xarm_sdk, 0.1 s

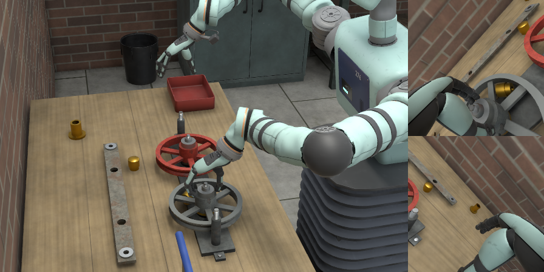R 505 -340 175, 0 0 -100, 100 0 0, 81, tips 13 -10 103, 17 88 105, 4 90 105. L 514 111 82, 0 0 -100, -100 -1 0, 45, tips 13 -11 104, 17 -69 105, 4 -69 105. Base. Camera 760 1247 970, -18 -83 -53, -98 21 0
right.set_servo_cartesian([504.5, -339.5, 175.1, -179.8, 0.0, 90.2])
right.set_gripper_position(850)
right.move_thumb(12.8, -10.4, 103.3)
right.move_index(17.5, 87.5, 104.8)
right.move_middle(3.6, 89.8, 105.1)
left.set_servo_cartesian([514.3, 110.9, 82.4, 179.8, -0.1, -89.2])
left.set_gripper_position(479)
left.move_thumb(12.9, -10.7, 104.4)
left.move_index(17.4, -68.7, 105.1)
left.move_middle(3.7, -68.7, 105.3)
base.move(0.0, 0.0, 0.0)

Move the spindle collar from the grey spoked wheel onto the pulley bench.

right.move_thumb(12.7, -9.9, 103.7)
right.move_index(17.6, 89.5, 104.7)
right.move_middle(3.6, 90.0, 104.9)
left.set_servo_cartesian([514.5, 111.5, 81.7, 179.8, -0.1, -89.1])
left.set_gripper_position(396)
left.move_thumb(12.9, -15.1, 104.5)
left.move_index(17.4, -63.8, 105.1)
left.move_middle(3.7, -63.8, 105.3)
base.move(0.1, 0.1, 0.0)
